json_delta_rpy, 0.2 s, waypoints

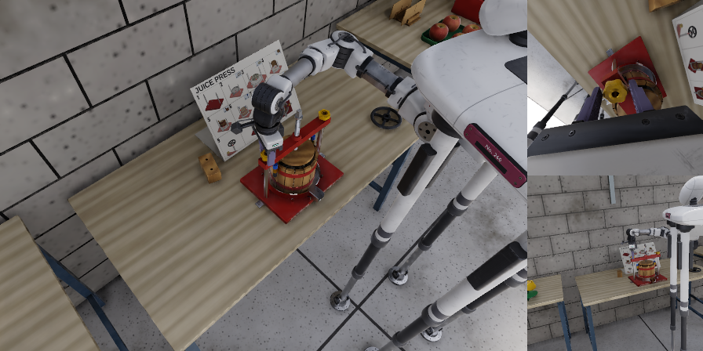R 399 453 969, 1 -1 -100, 100 1 1, 48. Base. Camera -228 721 1806, 54 -22 -81, -38 -93 0

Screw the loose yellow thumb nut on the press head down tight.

{"arm": {"position": {"x": -0.1, "y": 0.0, "z": 0.2}, "grip": 0.07}, "base": {"forward": 0.0, "left": 0.2, "turn_left": 0.0}}
